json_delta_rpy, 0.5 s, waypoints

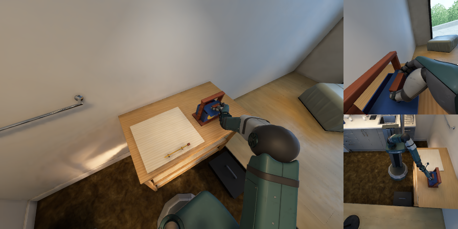R 565 550 177, 6 85 -52, 100 -6 2, 54, tips 13 12 124, 21 81 126, 4 82 126. Base. Head 58 52. Camera -20 237 815, 33 52 -79, 85 -53 0

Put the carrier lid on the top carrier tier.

{"arm": {"position": {"x": 3.2, "y": 43.8, "z": -5.2}, "rotation": {"roll": 0.4, "pitch": 1.0, "yaw": 1.6}, "grip": 0.41, "thumb": {"thumb_x": 3.2, "thumb_y": 16.3, "thumb_z": -1.9}, "index": {"index_x": -0.3, "index_y": -15.3, "index_z": -2.0}, "middle": {"middle_x": -0.5, "middle_y": -0.9, "middle_z": -0.1}}, "head": {"pan": -0.2, "tilt": 0.0}}
